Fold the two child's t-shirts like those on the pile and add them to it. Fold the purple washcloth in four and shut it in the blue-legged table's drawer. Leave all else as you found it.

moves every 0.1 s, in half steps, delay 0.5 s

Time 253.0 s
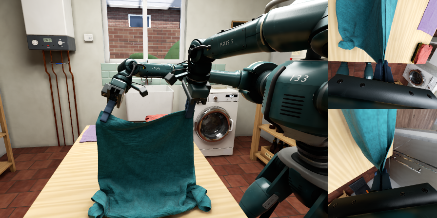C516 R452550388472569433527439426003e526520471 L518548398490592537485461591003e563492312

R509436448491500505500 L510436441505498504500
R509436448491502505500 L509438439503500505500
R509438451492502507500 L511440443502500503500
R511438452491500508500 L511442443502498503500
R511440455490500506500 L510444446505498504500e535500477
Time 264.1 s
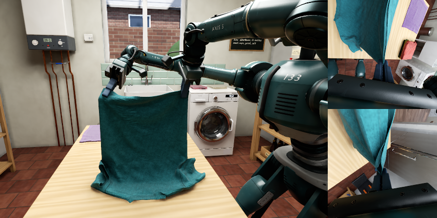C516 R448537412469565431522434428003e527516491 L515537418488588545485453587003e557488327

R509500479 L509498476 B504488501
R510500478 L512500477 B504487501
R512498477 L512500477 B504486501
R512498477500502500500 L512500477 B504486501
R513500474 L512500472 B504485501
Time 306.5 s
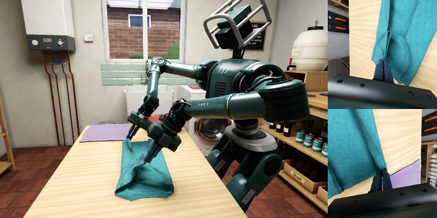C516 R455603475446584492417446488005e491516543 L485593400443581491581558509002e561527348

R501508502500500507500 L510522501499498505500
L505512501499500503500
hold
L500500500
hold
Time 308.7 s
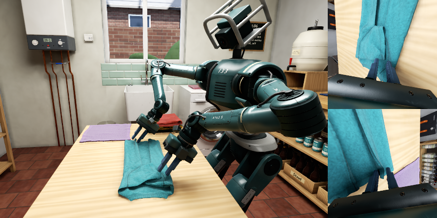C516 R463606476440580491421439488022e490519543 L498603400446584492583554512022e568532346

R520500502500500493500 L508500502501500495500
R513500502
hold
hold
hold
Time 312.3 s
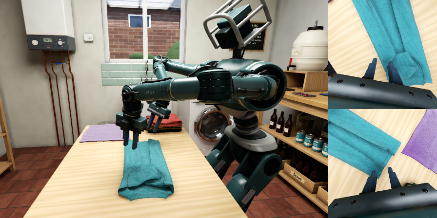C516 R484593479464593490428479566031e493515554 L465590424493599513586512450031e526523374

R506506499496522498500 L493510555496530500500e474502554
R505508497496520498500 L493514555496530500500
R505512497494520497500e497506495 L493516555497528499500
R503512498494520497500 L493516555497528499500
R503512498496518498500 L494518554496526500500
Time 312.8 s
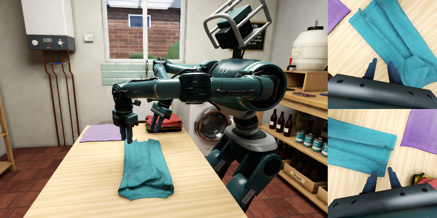C516 R487594479464593490446488583031e493518554 L461590438503599513568507427034e517525388

R505512497496516498500 L495520551496524500500
R505512497495516499500 L494520550497524499500
R503512498495516499500 L495520547498522501500
R502512499496514498500 L496520544498520501500
R501510497496512498500 L496518541497518499503
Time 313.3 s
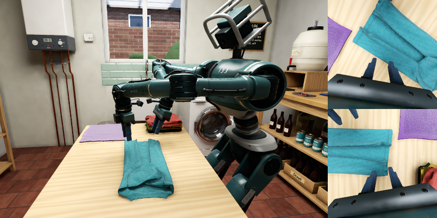C516 R488596479465593492461493592034e492520552 L459594452506599509549505413034e513528400

R501510497497512499500 L499514538497516499500
R502510499497512499500 L499514535498516501500
R502508499499510498500 L498512529498514501500
R501506497499508498500 L498512524498510501500
L499508514498506501500
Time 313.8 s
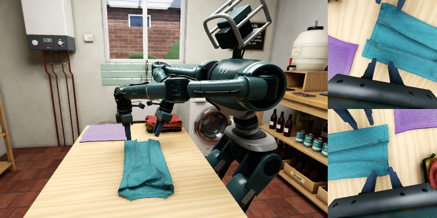C516 R489600478466594494476498597034e491524551 L457600466508600504527502404035e510533418

R500502500 L499502505500502500500
Le501494502
hold
L500500500
R500502500 L502504499
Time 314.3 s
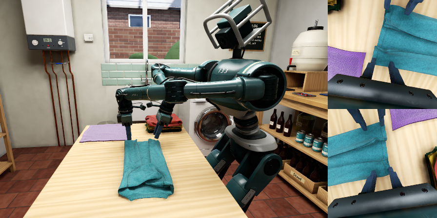C516 R489602477466594495485500599034e491526550 L457603474509600501515500401037e510536427

R496516500 L502518499
R493532500 L503532501
R491542501e497520495 L502540503
R493540500e496516493 L501538502
R496524500 L503524501
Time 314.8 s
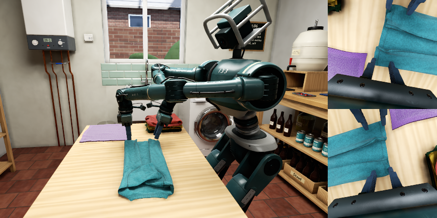C516 R489602477466594495485500599034e491526550 L457603474509600501515500401037e510535428

L503508501500500500497
hold
L500504500
hold
hold
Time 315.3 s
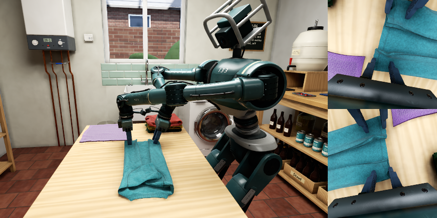C516 R487610477466594495485500599034e490530548 L457611474509600501515500401037e511539429

R499506498500500500494 L501506497500500500494
R499506498500500500490 L500508496500500500490
R500506496 L501508495
R501506497502500499490 L500508493499500498490
R500506496502500499490 L500508493499500498490
R501508497502500499495 L500508493500500500495
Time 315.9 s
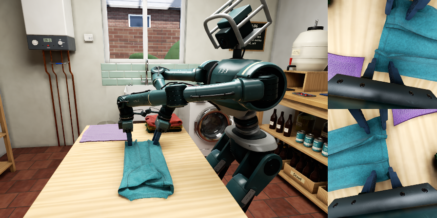C516 R487610477466594495485500599033e490530548 L457611474508600501515500401029e511540429

R500508496 L502508492
R500506496501502497494 L502508492499500498496
R501506495 L499508491
R501508495 L499508491
R501508495 L501508490
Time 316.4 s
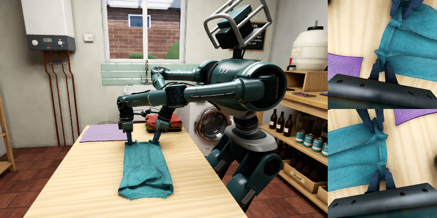C516 R487610476466594494485500599012e490530547 L458611473508600501515500401012e510540428

R501508495 L501508490
hold
R501508497
hold
hold
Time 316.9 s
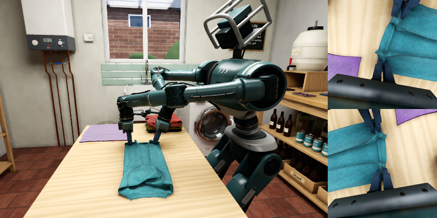C516 R487610475466594495485500599007e490530546 L458611472508600501515500401006e510539426

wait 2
R501498497503500501500 L500496496502500499500
R501488497 L500484493504500500500
R500476493505500501500 L499472491505498501500
R500464493508502502500 L500460493508500502495e497472467
R500458488511502503500 L504454491512500500500e499470459
R501456486514502504500 L504452486514500501500e500476452
R502456483516504504500 L503452482517498502500e505478441
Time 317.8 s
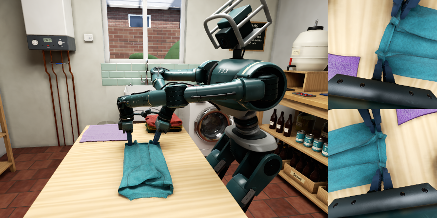C516 R488609474466594496485499599007e490530544 L458611471509600502515501401005e510539423

R501456478518504503500 L502452480518498503500
R503458477517504502500 L503456477518500503500
R504464479514502501500 L503464477517500502500
R501468481513502502500 L502468480514500501500
R500474484510502501500 L503476485510500501500
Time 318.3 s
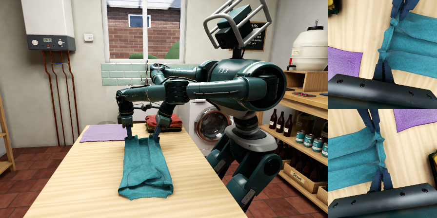C516 R488599471463593505487489599007e489523536 L458600468507599512515511402004e510532411

R501488490 L502488492
hold
R498500501501500502500 L500500500502500499500
L500500500
hold
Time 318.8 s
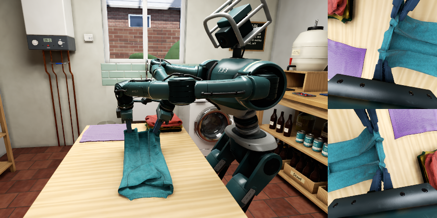C516 R489589466462591519490475596007e491517524 L459589463504596527515526405004e513530398

hold
B500502500
B500506500
B500511500
B501515500
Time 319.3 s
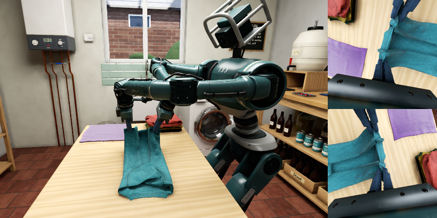C516 R489588465462590521490474596007e491517523 L459588462504596528515527405004e513530397

B501519500
B501523501
B500527501
B501530500
B501532500
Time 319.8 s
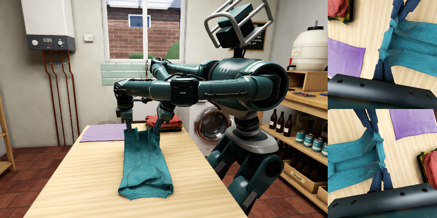C516 R489588462462590520490474596007e491517521 L460588459504596528515527405004e514530395

B501534501
B501536501
B501538500
B501539500
B501539501
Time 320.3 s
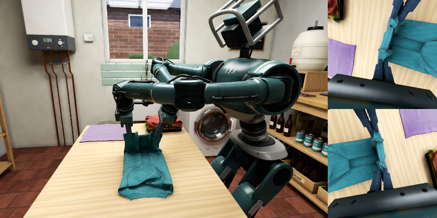C516 R492588446462590520490474596007e493517505 L462588443504596528516527405004e516530379

B501537501
B501536501
B501535500
B501532500
B501530500
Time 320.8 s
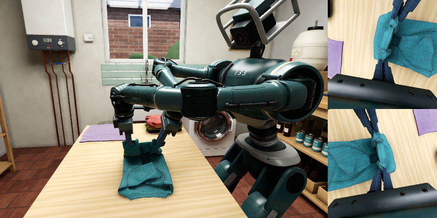C516 R495588426462590520490474596007e497517484 L465588423504596528516527405004e520530358

B501527501
B501524501
B500520500
B500515500
B500511500
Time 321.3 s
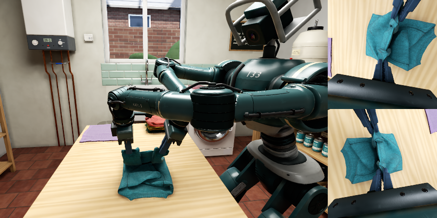C516 R498588408462590520490474596007e499517466 L468588405504596528516527405004e523530340

B501506500
hold
hold
hold
hold
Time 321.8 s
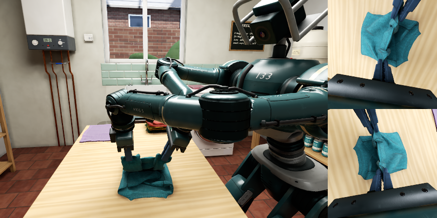C516 R499588398462590520489474596007e501517456 L470588395504596528516527405004e524530330

hold
hold
R498504497504502500500 L498504497505500497500
R497510490510502501500 L498508492509502495500
R496516486513504502500 L495514487514502492500
R495520484514504501500 L495518487517502490500
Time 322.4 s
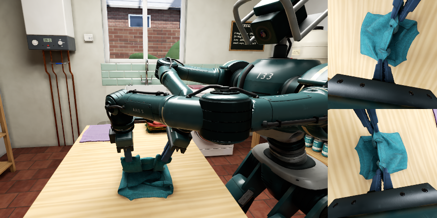C516 R499588397462590520489474596007e501517456 L470588394504596528516527405004e524530330

R495526484519506501500 L495524484520502491500
R497530483520506502500 L497528483520502491500
R500534484520506502500 L500532484523502491500
R501534486520504502500 L501534486523500496500
R502534487519504501500 L499536487521498500500
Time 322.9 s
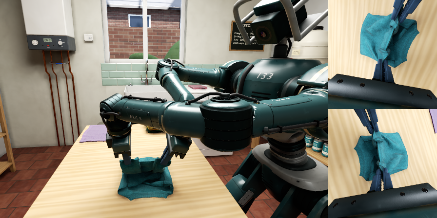C516 R498591395462588529492466594007e502519448 L469591392510592537516535408004e525534329

R502534487516502500500 L500536488518498503500
R499530491512502500500 L501532490514498504500
R499522494510502501500 L502526492511498503500
R501512497 L500516496
L499506498
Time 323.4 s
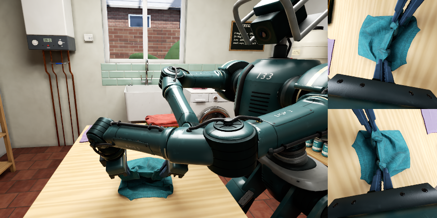C516 R498600391463580547497449586007e507527434 L469599388515583554518552416003e528544326

hold
hold
hold
hold
hold
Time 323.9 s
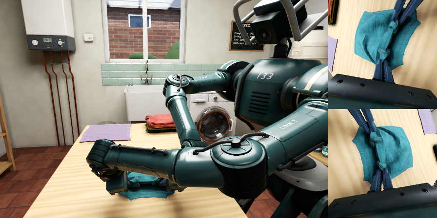C516 R498605389463576553498443582007e509531428 L469605386512578561518559421003e530550323

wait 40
R499502498
R500502493497500499500 L501500495497500499500
R504502486493498500500 L502502487495500499500
R503502482491498501500 L503502482492502498500e496486498
R502502483491498501503 L503502482492502498510
R500502488490498499500 L500502488489502497507
R501500495488498500508 L499502494487502498509
R501498497488498500500 L499502498487502498500
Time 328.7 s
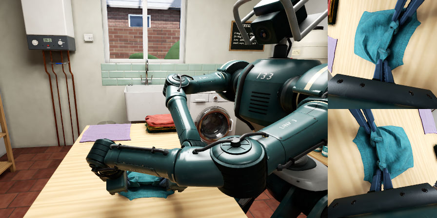C516 R499605388463578551498444583007e509531428 L469605385513579560518557420003e530549323

R500498496487498498506 L501502495487502498511
R500500493487498498500 L503502494487502498500
R501500490488498500500 L501500490487502498500
R503500485488496500500 L501500486489500497500
R502500480488496500500 L502500480489500497500
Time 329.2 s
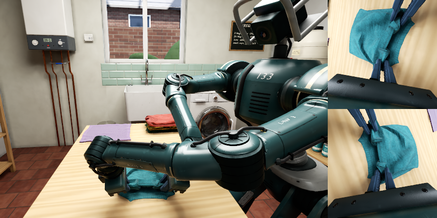C516 R499605385462582543496452588018e508530430 L469606382515584551518549415017e528546324

R503500477488498500500 L503500477487502498500
R504500475487498498503 L504500475487502498503
R504500475487498498500 L504500475487502498500
R504500475488498500500 L503502473487502498500
R503500477488498500500 L502500476487502498500
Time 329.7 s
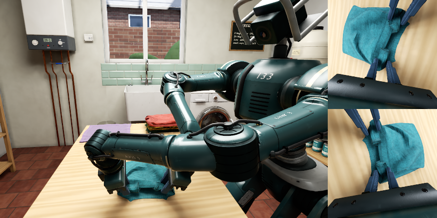C516 R499605383462586534494462592024e507530433 L470606380518589543518540410024e527544326

R502500480488498500500 L502500480489502497500
R500500488493498500500 L501500490
L501500497497500499500
R500500500
L500500500
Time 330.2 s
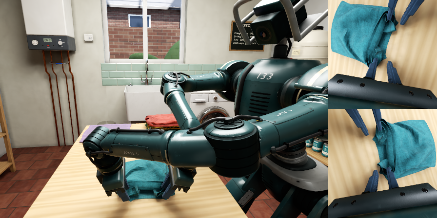C516 R500605376462590522492473596024e507530433 L471606373520593531517528405027e527541325

hold
hold
hold
R502478499487498498504 L502474499487502498504e491472512
R503456501475496496513 L503450501475504496513
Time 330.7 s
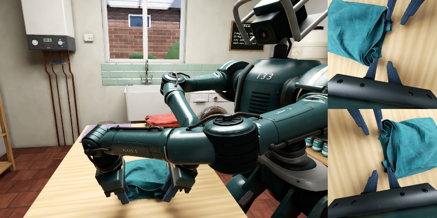C516 R501605374462591518491477597027e507530434 L471606371521594527516523404027e527541326

R501450522470494496500 L501444522467504496500
R500462539472494495500 L500462539469504495500
R497478532482498497500 L497478532480502498500
R500492512493500500500
hold
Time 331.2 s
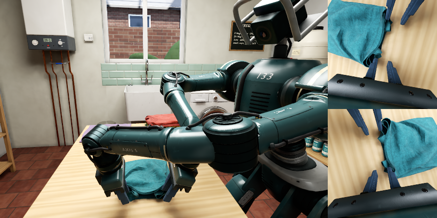C516 R501602373463592512490483598035e504527439 L471602370523595521516518403034e525536328

hold
hold
hold
hold
L501502502
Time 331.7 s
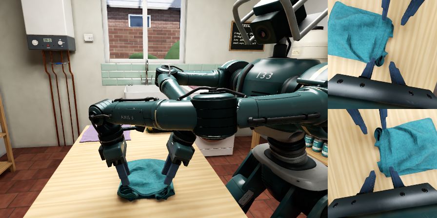C516 R500595379465593495487500599040e501524452 L471595376525597503514500401040e522531338

hold
hold
hold
R498506508502500499503 L501506506503500498503
R495512515504500500505 L503514512505500497505
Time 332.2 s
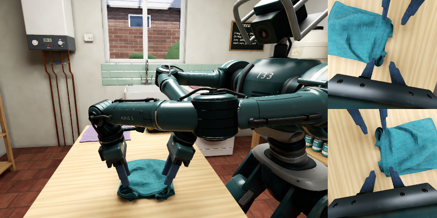C516 R501595379464593495487500599040e501524452 L471595376525597503514500401040e522532338

R493520520506500499500 L505522516508500498500
R493524520508502498500 L505526516508498498500
R495530515506502499500 L504532511508498498500
R496534509504502500500 L501536509
R499534505503500501500 L499538505502500499500
R500534504 L500536504
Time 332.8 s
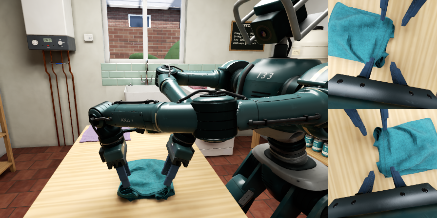C516 R500596381465593497486498599045e500525453 L472597378526596505514502401045e522533339

R501530502 L499530503
R500524500 L500522500
R500514500 L500514500
R500506500
hold
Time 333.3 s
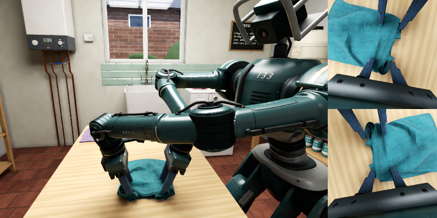C516 R499605384465594502487493599045e500530452 L472606381528595511515507401045e522540341

hold
hold
hold
hold
hold
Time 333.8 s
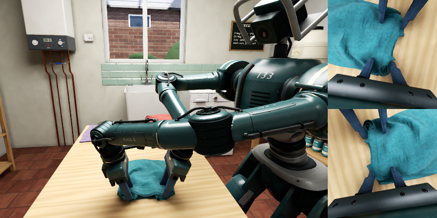C516 R499609384465594502487493599045e501532452 L472610381528595511515507401045e522542342

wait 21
R500506500 L500506500
L500508500
R500506500
R500506500499500498492 L500508500500500500492
R499506503
R500506504499500498490 L499506503499500498490
R499506505 L499506503497500499500
R499506505500500500493 L499508503497500499490
L500508504498500501490
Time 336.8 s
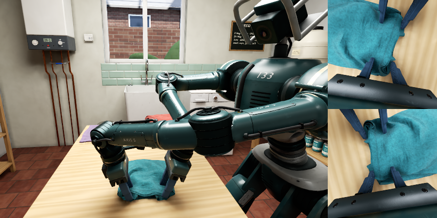C516 R499609384465594502488493599041e501532452 L472611381528595511515507401043e522542342

R500508504499500498493 L501508502499500498494
R499508505 L501508502499500498500e496496509
R499508505499500498492 L499508503497500499492
R500508507 L500508504
R500508507502500499495 L500508504500500500495
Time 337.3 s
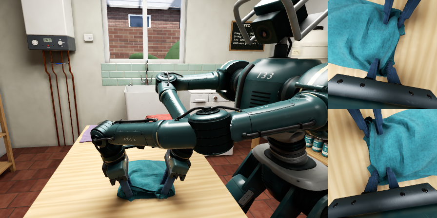C516 R499609386465594502488493599025e500532453 L472610383528595511515507401023e522542344

R500508507 L500508504
R498508508 L500510504
R498508508e499496503 L500510507
R498508508 L500508507
hold
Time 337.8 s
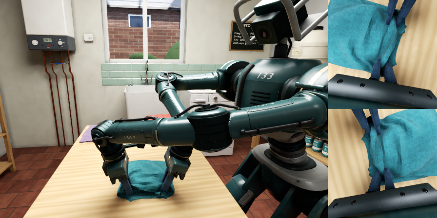C516 R499609387465594502488494599007e500532454 L472610384527596511515507401008e522541345

R500508507
hold
hold
hold
hold
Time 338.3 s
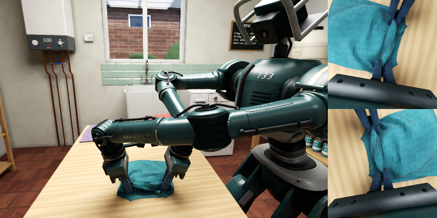C516 R499609387465594502487493599007e500531455 L472610384527596511515507401007e522541346

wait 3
R498500504 L502502503
R498494504502500499511 L502494503500500500511
R498492501 L502492499502500499500
R498490497503500501520 L502492496504500500517
R498494492504502500500 L504494495505498501500
R498496492505502501529 L504496495505498504509
R498498492505500501500 L504498495505500504500
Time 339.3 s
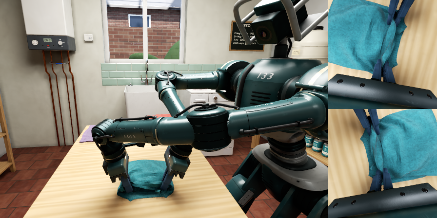C516 R498608388465594502488493599007e500530455 L472609385527596511515507401011e522541345

R499500494505500501500 L502500496505500501500
R498502497504502500500 L502502496
R499506498 L501506497503498501500
R499510498 L500510500
R499512498 L500512500
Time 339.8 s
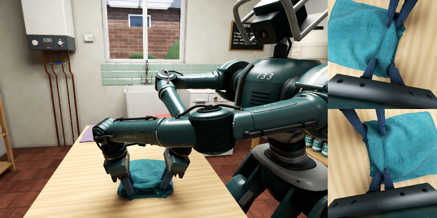C516 R498607387465593506488489599019e501529452 L473608384525596515515511402036e523540339

R500510500 L500510500
R500508500 L500508500
L500506500
hold
hold
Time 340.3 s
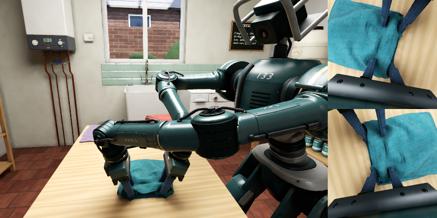C516 R498609386465593508489487599036e501530450 L473610383525595517516514402036e523541338

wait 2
R500506500 L502506499
R501506502500500500493 L502506499500500500493
L500506500
R500506504502500499493 L499506503500500500490
R499506505503500498500 L500506504502500499500
R498506508504500500496 L500506504502500499495
R498506508504500500500 L500506504502500499500
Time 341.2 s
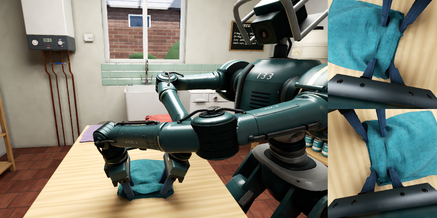C516 R498609386464593508489487599035e501531450 L473611383525595517516514402036e523542338

R498506508504500500494 L500506504503500501494
R498506508507502500500 L501506506505500501500
R498506508507502500495 L500508504506500499495
R498506508507502500500 L499506505507500500500
R498506508509502499494 L500506504507498500496
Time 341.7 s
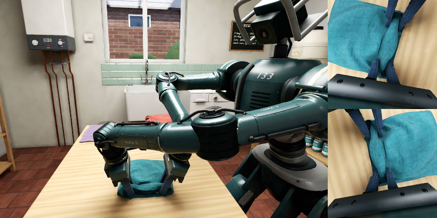C516 R498609387464593510489485598020e501531450 L473611384524595519516515402020e523542338

R498506508509502499494 L500508504507498500500
R499504505507502500500 L502508503507498500500
R499504505505502501500
R498506504504500500500 L501506502503500498500
L501506502502500499500
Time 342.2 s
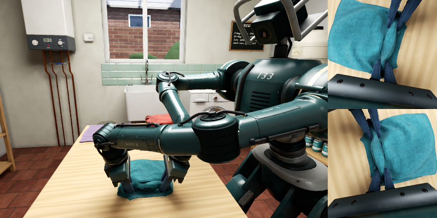C516 R498609388464592515490480597008e501531448 L472610386523594524516521404007e524543336

hold
L501508502
hold
hold
R499506503
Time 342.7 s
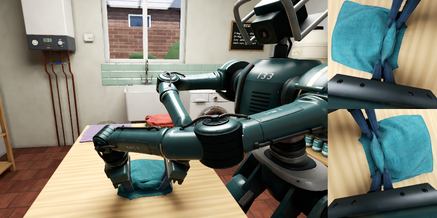C516 R497609389463591520491475596007e502530446 L472611386523593529517525405007e524544335

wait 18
R499498503500500500505 L501500502500500500505
R499490503500500500515 L501492502500500500515
R499486503499500498500 L500488500497500499500
R500486500496500498513 L499486498496500500515
R501490502495500499500 L501490497494500501500
R501494502493500500509 L500494496492500502510
R501496502492498498500 L500496496492502502500
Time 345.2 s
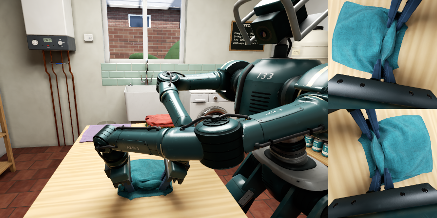C516 R497608389464591520491475596019e502530446 L473610386522593529517526405018e524544334

R501498502492498498504 L500498496492502502504e496486505
R500502500494500497500 L501502497492500502500
R500504500495500499500 L501502497495500503500
R500506500 L499506498497500502500
R500510500 L499510498
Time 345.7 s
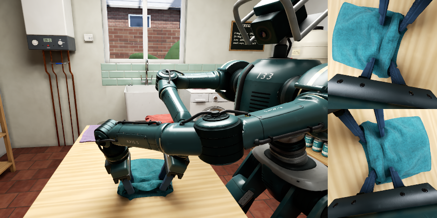C516 R498606389465592515490480598040e501528450 L472607385521595523516520403041e524541335

R500512500 L500512500
R500512500 L500512500
R500512500 L501512502
R500510500 L500510500
R500506500 L500506500
